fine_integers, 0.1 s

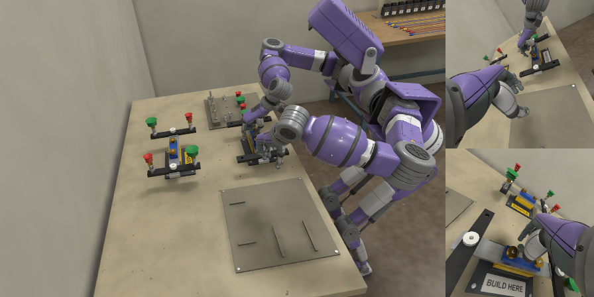R 513 -37 95, 1 -1 -100, 98 -18 2, 0, tips 12 46 115, 16 74 126, 6 44 74, -10 40 66. L 509 246 195, 0 1 -100, -38 93 1, 42, tips 15 -18 124, 24 -75 126, 6 -75 125, -10 -40 66. Base. Camera 706 982 825, -5 -80 -60, -99 13 -9
51323,-3663,9533,23954,20067,60,0,1246,4561,11492,1593,7380,12629,637,4356,7383,-982,4049,6568,50913,24561,19486,-6022,30826,92,4178,1521,-1843,12435,2418,-7529,12560,616,-7513,12534,-992,-4009,6567,0,0,0

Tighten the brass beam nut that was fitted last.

49991,-2950,9257,23870,20297,-76,5068,2246,-939,12192,1536,7236,12634,637,4365,7348,-1027,4074,6598,50610,24697,19600,-6016,30801,63,4159,1513,-1863,12433,2420,-7518,12560,612,-7488,12537,-994,-3994,6568,10,10,2
